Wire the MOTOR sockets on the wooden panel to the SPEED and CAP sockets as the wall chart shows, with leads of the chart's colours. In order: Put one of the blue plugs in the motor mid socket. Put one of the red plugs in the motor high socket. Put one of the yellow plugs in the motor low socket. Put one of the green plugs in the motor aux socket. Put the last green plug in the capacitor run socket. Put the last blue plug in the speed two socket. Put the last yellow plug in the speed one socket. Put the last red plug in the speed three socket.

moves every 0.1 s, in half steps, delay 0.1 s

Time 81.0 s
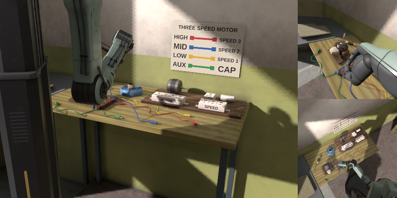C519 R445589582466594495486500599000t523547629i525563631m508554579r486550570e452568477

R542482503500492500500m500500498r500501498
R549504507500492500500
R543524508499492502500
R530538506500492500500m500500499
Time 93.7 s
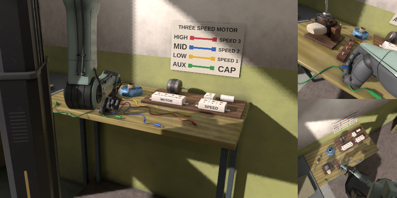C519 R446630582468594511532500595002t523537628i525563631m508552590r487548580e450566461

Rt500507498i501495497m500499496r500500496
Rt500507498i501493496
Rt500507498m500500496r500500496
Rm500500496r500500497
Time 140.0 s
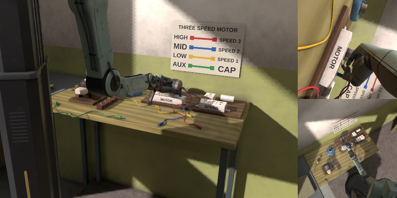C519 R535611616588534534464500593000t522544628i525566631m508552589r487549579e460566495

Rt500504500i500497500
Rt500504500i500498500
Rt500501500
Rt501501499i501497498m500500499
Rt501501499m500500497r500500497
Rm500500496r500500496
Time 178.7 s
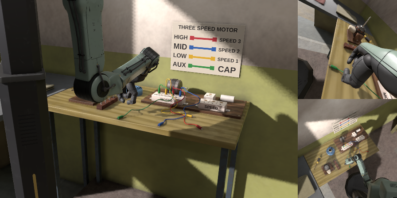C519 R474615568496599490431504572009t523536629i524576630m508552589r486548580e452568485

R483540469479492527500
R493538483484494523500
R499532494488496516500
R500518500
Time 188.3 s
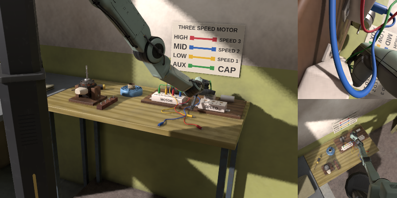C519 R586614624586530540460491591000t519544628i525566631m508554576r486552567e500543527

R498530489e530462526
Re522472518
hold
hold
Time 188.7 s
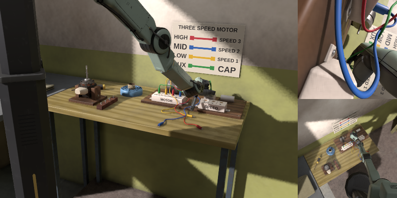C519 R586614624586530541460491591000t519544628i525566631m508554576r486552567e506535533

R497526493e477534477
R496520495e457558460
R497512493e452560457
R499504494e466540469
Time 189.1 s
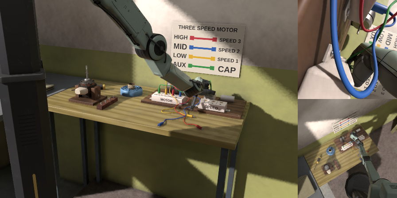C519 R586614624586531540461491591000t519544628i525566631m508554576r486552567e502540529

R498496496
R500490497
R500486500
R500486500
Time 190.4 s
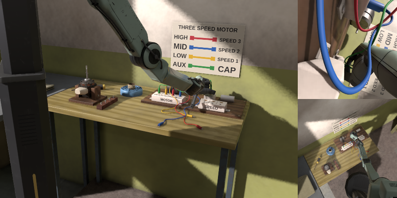C519 R586612624586530540461492592000t523542628i525569629m508552584r486549575e496547524

R491492496t499497500i499503501
R486480495t500500499
R481472489i500498500
R478470487t500501500
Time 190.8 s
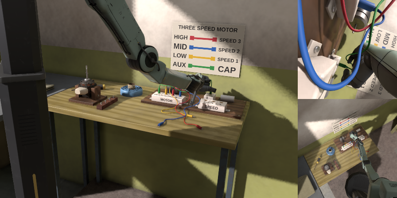C519 R584608624586531540461492592012t522535629i523579631m507552590r486548579e492551521

R479474485499500502500
R482478485497498505500
R482480485497498505500
R482482485497500505500
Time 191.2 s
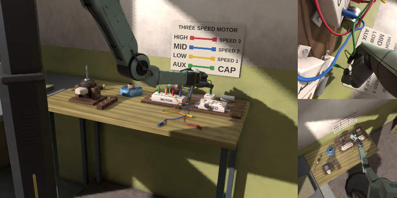C519 R580602621585533540460493591010t522535629i523578630m507552590r486548579e485557514

R482482485497500505500
R481478482495498507500
R477476474493496510500
R474476467491496513500
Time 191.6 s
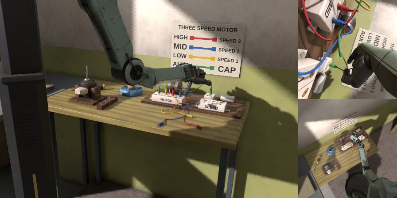C519 R576598617584538540460494591010t522536629i523578630m507552590r486548579e480560509

R474474464490496515500
R468470458486494520500
R458462448483492525500
R452458439479492527500
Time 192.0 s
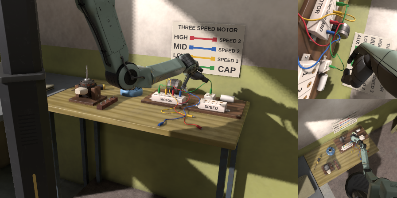C519 R569593609577551539457497590010t522536629i523578630m507552590r486548579e476562504

R448466434477492530500
R448478434478492531500
R449492437478490531500
R449504437475490532500
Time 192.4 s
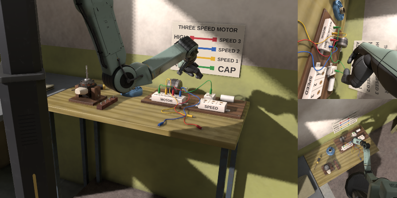C519 R557586594562571534452501587010t522536629i523578630m507552590r486548579e474564500

R449518437475490532500
R448530439475490532500
R447542440477490533500
R447548440477490533500
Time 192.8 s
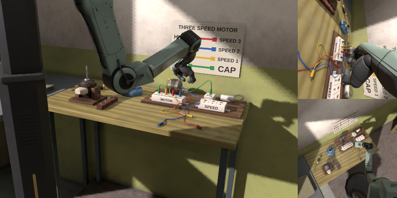C519 R545590580542588523445504583010t522536629i523578630m507552590r486548579e474564498

R448552439477490533500
R447554440477490533500
R448554442478488531500
R448554442477488530500
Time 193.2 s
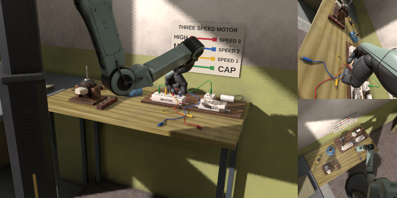C519 R532602566519598510439504579010t522536629i523578630m507552590r486548579e473564496

R450556443475490532500
R455556446478490531500
R466554454482492526500
R478548462485494521500
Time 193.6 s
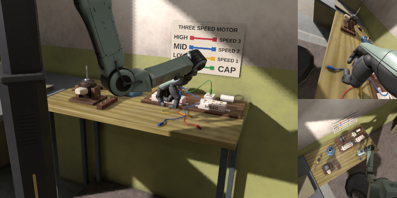C519 R520614552496600493432502573010t522536629i523578630m507552590r486548579e473565495

R485542470487494518500
R489532480489496512500
R496516492
hold
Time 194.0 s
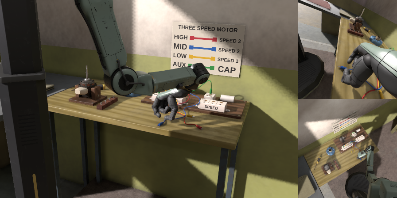C519 R516623545484597483429500570010t522536629i523578630m507552590r486548579e476564496

R500498500
hold
R499504502498498503500
R497512505493498507500
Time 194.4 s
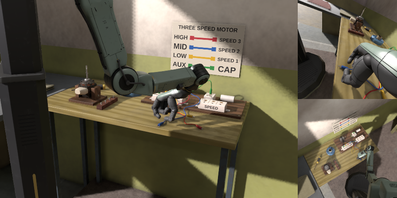C519 R516624545484597483429500570010t522536629i523578630m507552590r486548579e476564496

R495518507490496510500
R495520507491496509500
R495522504494498505500t500502500i500497500
R497522500t500504500i500495500
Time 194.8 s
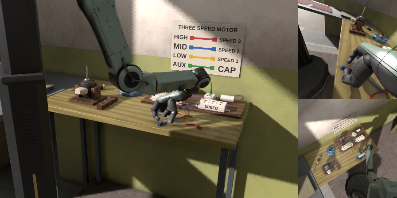C519 R515627546478595476427500568010t522536629i523578630m507552590r486548579e480562499

R500518500
R500510500t500503500i500495500
Ri501495500
Ri501495500
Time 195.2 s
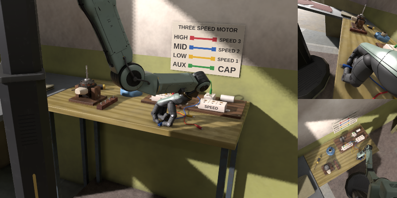C519 R515630546477594475427500568004t523539628i524573631m507552590r486548579e481562500

Rt500501500i501495500
Rt499503500i500495500
Ri499500500
Rt500501500i500499499m500500499
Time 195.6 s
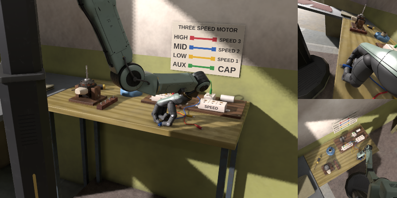C519 R514630546477594475427500568000t523541628i525567631m507552590r486548579e481562500

Rt500503499i501496498m500500497r500501498
R499498502t500505498i501493497m501500496r500500496
R499486502501500498500m501500496
R502470504505502493500t500506497i501494497m500500496r500500497
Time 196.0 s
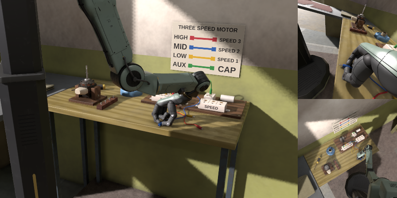C519 R514630546477594475427500568000t522541628i525566630m508552586r486549577e481562500

R509454509511504488500t501504499i501496499m500500496r500500497
R518446515515506482500i500497499m500500496r500500497
R536446523519508477500m500500496r500501497
R553446530524508473500i501496498m500500496r500501497
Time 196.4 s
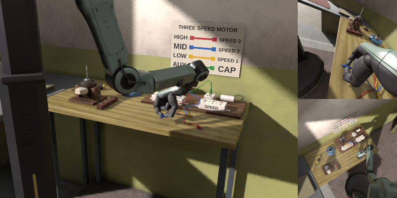C519 R518620549488598485430502571000t523541629i525566631m508552581r486549573e476563497

R557446533524508473500t500505497m500500497r500501497
R556448532524508473500t500506497i501495497m500501497r500501497
R556448532523508470500t501507497i501494497
R554448531523508470500t501507497m500501498r500501498
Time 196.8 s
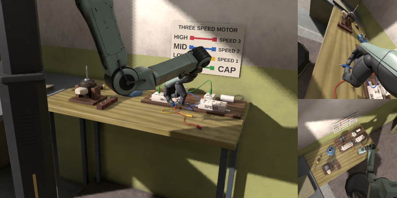C519 R531608557508600503435503576000t522542628i525566631m508553577r486550569e476564496

R554450531525508471500i501493497r500501499
R556454535525510471500t501508497r500501499
R558462536523510470500
R557470537523508470500
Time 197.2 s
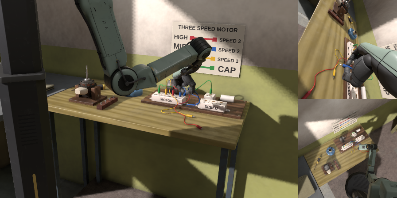C519 R545597565531593519441503581000t522542629i525566631m508554576r486551568e475564495

R556480539525508471500
R559492541525508471500
R559504544525508468500
R560512547525508468500
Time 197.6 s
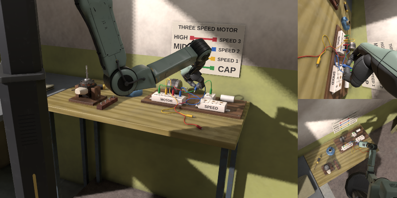C519 R559593574551580532446500584000t522542629i525566631m508554576r486551567e475564494

R558522550525508468500
R559530551526508470500
R561534553525508471500
R556534549522508472500
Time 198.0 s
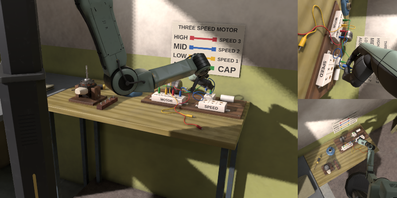C519 R573597586569559541451496587000t522542629i525566631m508554576r486551567e475564495

R543536540520508475500
R531538529519506477500
R517540517515506482500
R507540507512506486500
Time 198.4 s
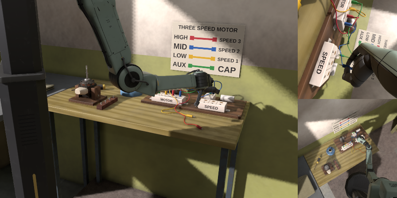C519 R583603594580540544455491589000t522542629i525566631m508554576r486551567e480562499

R502528501507502490500
Rt501506497i501495497
Rt501505497i501496498
Rt501504498i501497499
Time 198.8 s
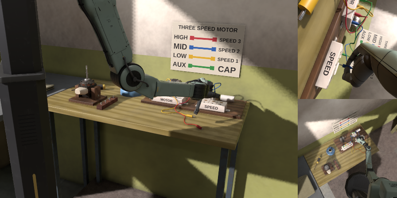C519 R584608594583533545456490589000t523542629i525566631m508554576r486551567e481562500

Rm500500502r500500501
Rr500499502
Ri500496498m500500502
R499502502
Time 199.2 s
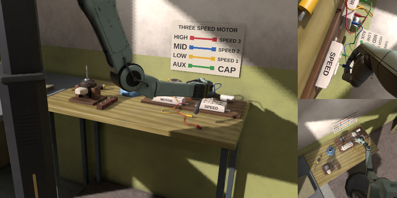C519 R583608594583533545456490589000t523542629i525566631m508554577r486551569e481562500

R499508504
R501512506
R500514503
R500512500
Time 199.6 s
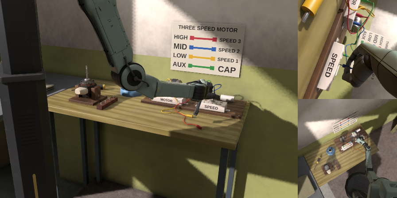C519 R583610595583533545456490589000t523542629i525566631m508554578r486550569e481561501

R498512499
R497514498t501505498
Ri501495497m500500499
Rt502506498i501494497r500501499
